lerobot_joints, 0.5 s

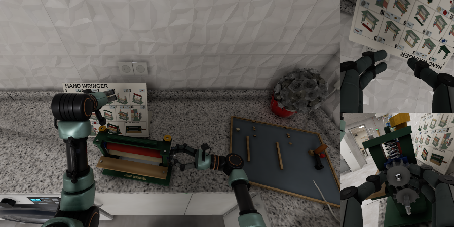R joints -4 1 87 92 -80 7, 431 -15 151, 18 98 -2, 95 -18 -26, 32, tips 0 -24 145, 12 25 146, -12 25 146. L joints 15 2 126 -3 -89 -69, 589 263 322, 78 8 -62, -27 94 -22, 34, tips 0 26 145, 12 -25 147, -12 -25 147. Torso joints 898. Base. Head 0 49. Camera 132 0 757, 66 0 -75, 0 -100 0
{"right_j1.pos": -3.9, "right_j2.pos": 1.2, "right_j3.pos": 86.6, "right_j4.pos": 91.6, "right_j5.pos": -79.7, "right_j6.pos": 7.4, "right_grip.pos": 25, "right_thumb_x.pos": 0.0, "right_thumb_y.pos": -24.2, "right_thumb_z.pos": 144.6, "right_index_x.pos": 11.5, "right_index_y.pos": 24.9, "right_index_z.pos": 146.2, "right_middle_x.pos": -11.5, "right_middle_y.pos": 24.6, "right_middle_z.pos": 146.0, "left_j1.pos": 14.5, "left_j2.pos": 2.2, "left_j3.pos": 125.9, "left_j4.pos": -3.0, "left_j5.pos": -88.8, "left_j6.pos": -69.0, "left_grip.pos": 27, "left_thumb_x.pos": 0.0, "left_thumb_y.pos": 25.7, "left_thumb_z.pos": 144.9, "left_index_x.pos": 11.5, "left_index_y.pos": -25.0, "left_index_z.pos": 146.7, "left_middle_x.pos": -11.5, "left_middle_y.pos": -25.0, "left_middle_z.pos": 146.8, "t1.pos": 897.9, "forward.pos": 0.0, "left.pos": 0.0, "turn_left.pos": 0.0, "pan.pos": 0.0, "tilt.pos": 48.7}

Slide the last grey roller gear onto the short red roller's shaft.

{"right_j1.pos": -3.8, "right_j2.pos": 1.2, "right_j3.pos": 86.5, "right_j4.pos": 91.7, "right_j5.pos": -79.7, "right_j6.pos": 7.3, "right_grip.pos": 39, "right_thumb_x.pos": 0.0, "right_thumb_y.pos": -34.7, "right_thumb_z.pos": 145.1, "right_index_x.pos": 11.5, "right_index_y.pos": 34.4, "right_index_z.pos": 146.5, "right_middle_x.pos": -11.5, "right_middle_y.pos": 35.1, "right_middle_z.pos": 146.3, "left_j1.pos": 14.5, "left_j2.pos": 2.1, "left_j3.pos": 125.8, "left_j4.pos": -3.0, "left_j5.pos": -88.8, "left_j6.pos": -69.0, "left_grip.pos": 27, "left_thumb_x.pos": 0.0, "left_thumb_y.pos": 25.8, "left_thumb_z.pos": 144.9, "left_index_x.pos": 11.5, "left_index_y.pos": -24.9, "left_index_z.pos": 146.7, "left_middle_x.pos": -11.5, "left_middle_y.pos": -24.9, "left_middle_z.pos": 146.8, "t1.pos": 898.0, "forward.pos": 0.0, "left.pos": -0.1, "turn_left.pos": 0.0, "pan.pos": -0.1, "tilt.pos": 48.7}
